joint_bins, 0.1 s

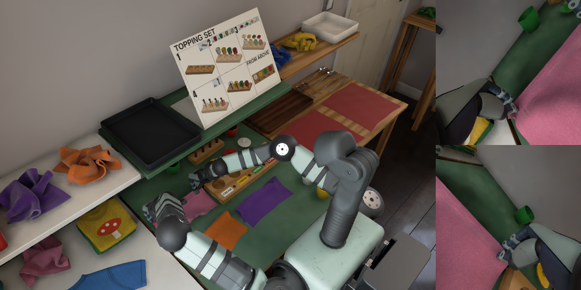R joints 113 -7 43 67 43 -3 -8, 636 -1 27, -1 0 -100, 100 -1 -1, 0, tips 13 28 104, 18 40 105, 4 39 106, -11 38 102. L joints 120 22 34 85 30 2 -26, 632 202 27, -1 0 -100, -100 1 1, 0, tips 13 -34 105, 17 -43 106, 3 -42 105, -10 -38 102. Torso joints 609. Base. Camera -126 573 1165, 54 -49 -69, -68 -73 -1

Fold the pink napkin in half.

126 127 127 126 127 128 127 0 128 128 128 128 128 128 128 128 128 128 128 128 126 127 128 126 127 128 128 0 128 128 128 128 128 128 128 128 128 128 128 128 128 128 128 128
